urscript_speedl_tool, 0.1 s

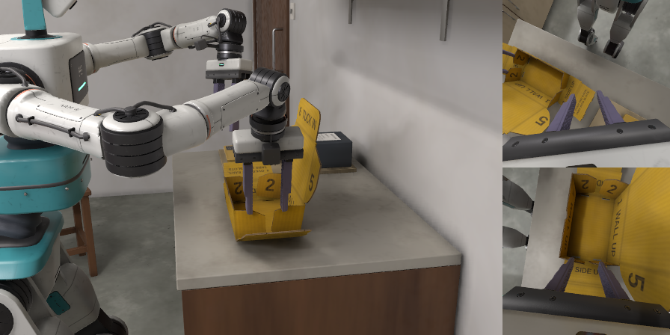R 23 418 1052, -2 97 25, 99 -1 14, 60. L -71 331 1378, -7 97 -22, -68 11 72, 52. Base. Camera 1337, -1 31 95, 100 2 0

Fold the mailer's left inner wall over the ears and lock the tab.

speedl(in_tool([0.000, 0.000, 0.000, 0.00, 0.00, 0.00]), a=5) # right
rq_move(136) # right
speedl(in_tool([-0.138, 0.062, 0.118, -0.26, -0.27, 1.03]), a=5) # left
rq_move(152) # left
set_base([0.000, 0.000, 0.00])
